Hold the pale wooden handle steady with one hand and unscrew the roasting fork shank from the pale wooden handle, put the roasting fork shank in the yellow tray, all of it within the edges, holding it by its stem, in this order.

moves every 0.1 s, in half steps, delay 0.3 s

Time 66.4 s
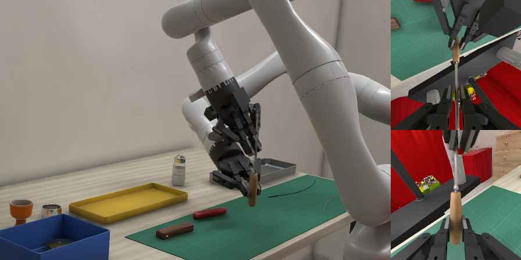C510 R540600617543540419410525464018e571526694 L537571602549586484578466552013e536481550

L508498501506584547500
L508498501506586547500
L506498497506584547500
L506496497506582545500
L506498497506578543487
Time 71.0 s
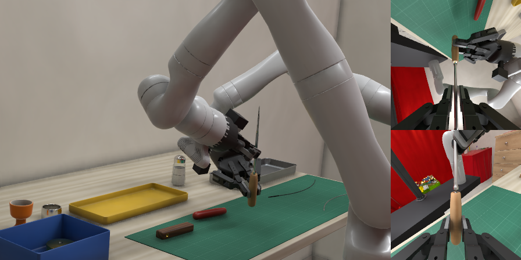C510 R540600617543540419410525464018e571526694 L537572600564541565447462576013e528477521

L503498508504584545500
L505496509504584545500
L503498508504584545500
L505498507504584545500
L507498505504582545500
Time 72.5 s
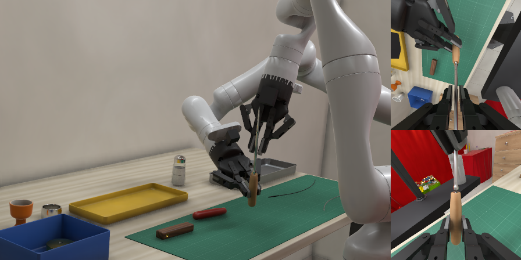C510 R540600617543540419410525464018e571526694 L539571603471593479588517456013e559472547

L504500497503540521500
L502500498501508504500
L502500500500478488500
L496498503497450473500
L493498505495432463500
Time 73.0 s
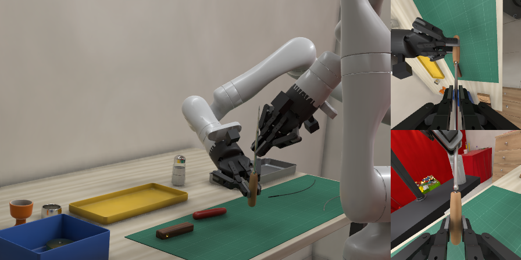C510 R540600617543540419410525464018e571526694 L540571602442581505547539421011e571465533

L493500505495424459500
L494500503496420457500
L492500501496416457500
L490500501494416455500
L490502501494418455500
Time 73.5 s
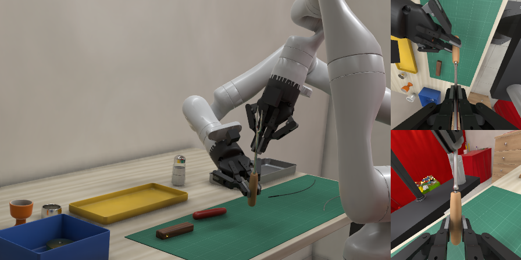C510 R540599617543540419410524464019e571526694 L540571603473594478590516459005e563470544

L492502499496418457500
L492502497496418457500
L492502497496418455500
L492502497494418455500
L495502495494418455500
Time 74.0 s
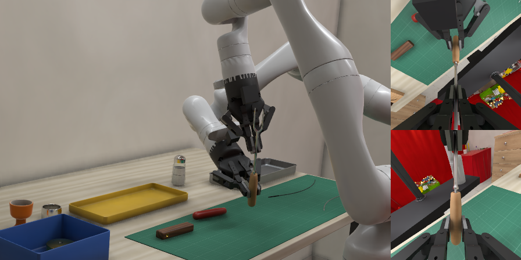C510 R540600617543540419410525465018e571526694 L538571603533591476591476534005e543479552

L497502494494418455500
L497502494494416455500
L497502494494416455500
L497502494496418457500
L499502494496420457500
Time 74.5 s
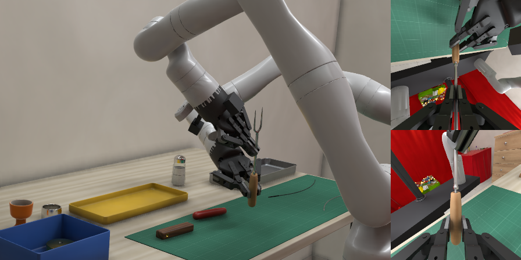C510 R540600617543540419410525465018e571526694 L537572602570570510535454582005e528482541

L501502494493424459500
L501502494495426461500
L501502494495430463510e514484439
L501502494496444469507e511488449
L501500496497464479500e512490473
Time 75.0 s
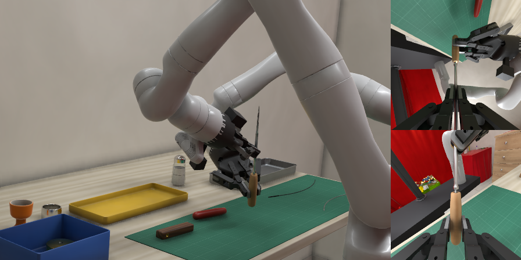C510 R540600617543540419410525464018e571526694 L537573600563541567444464575005e527478524

L498500498499494496500
L498500502500524512500
L497498506503550527500e488510543
L499498506503566535500e486514557
L497498506503574539500
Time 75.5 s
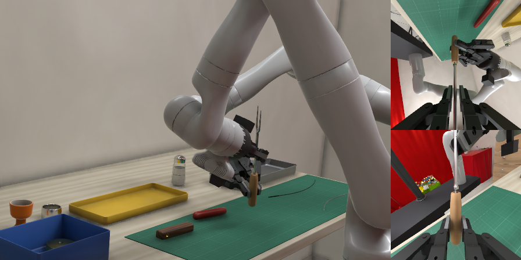C510 R540599617543540419410525464018e571526694 L537573599545533583419476553013e530475515

L499498506505576541500
L499498508505580541500
L501498508504582543500
L503500508504584545500
L505498507504586545500
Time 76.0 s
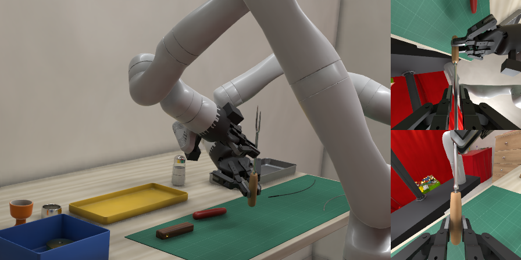C510 R540600617543540419410525464018e571526694 L536572600571549551469456585013e527479527

L503498506504584545500
L505496507504582545500
L507498507504582545500
L507498505504584545500
L508496503506582545500
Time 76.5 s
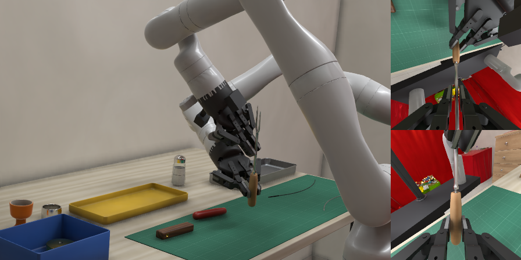C510 R540600617543540419410525464018e571526694 L537571602560580494561459568013e530482544

L508498503506582545500
L508498501504584545500
L508498499504584547500
L508498499506584547500
L508498499508584547500
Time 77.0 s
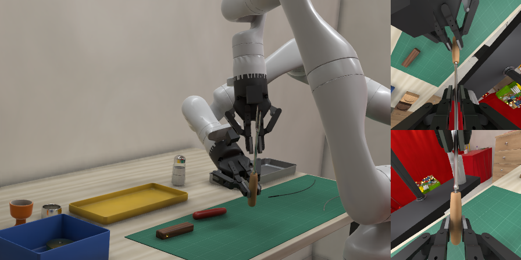C510 R540600617543540419410525464018e571526694 L538571603508595471600492501013e547477552

L506498497508580545500
L506498497507574541487
L504500497504558531500
L504500499503540521500
L502498500501508504500
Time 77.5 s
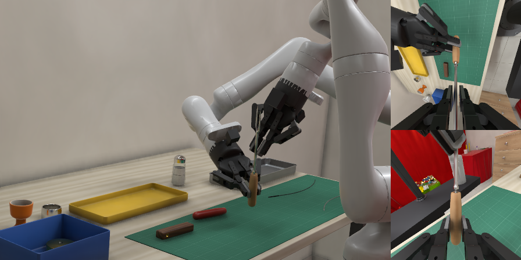C510 R540600617543540419410525464018e571526694 L540571602452587492568531433013e566468540

L502498502500478488500
L496498503497452473500
L496498503495434465500
L493500505495424459500
L494500503496418457500
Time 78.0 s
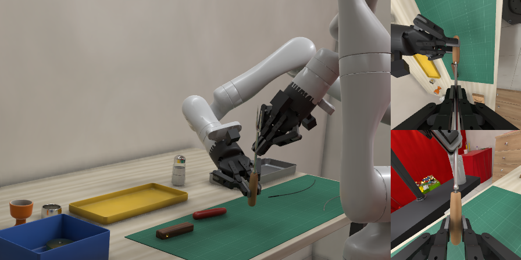C510 R540599617543540419410525464019e571526694 L541571602447585498559535427005e570466535

L490500503496416455500
L490500501494416455500
L490500501494418457500
L492502499494418457500
L492502497496418457500
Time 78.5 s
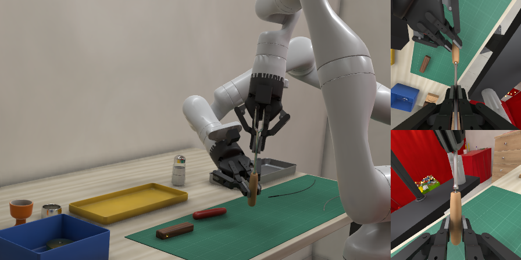C510 R540599617543540419410525465019e571526694 L539571603497596471599499489005e555474550

L493502495496418457500
L493502495496418457500
L493502495494418455500
L495502495494418455500
L497502494494416455500
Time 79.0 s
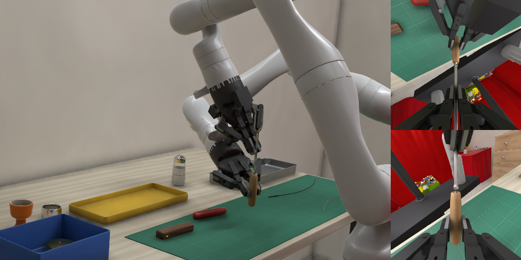C510 R540600617543540419410525465018e571526694 L537571602553584488571464560005e536481550

L497502494494416455500
L499502494496418455500
L499502494496420457500
L501500492493424459500
L501500494495428461500
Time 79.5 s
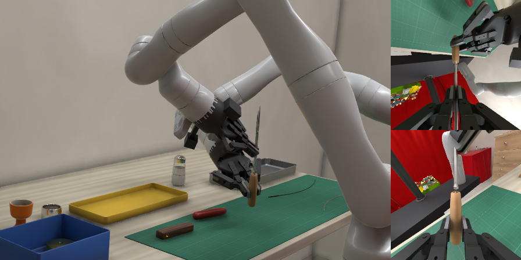C510 R540600617543540419410525465018e571526694 L537572601574556537490454588005e526481534

L501502494495432463510e514484441
L501502494496444469507e511488449
L501502494497460479500e514490472
L500500498497480490500e510494487
L498500498499494496500
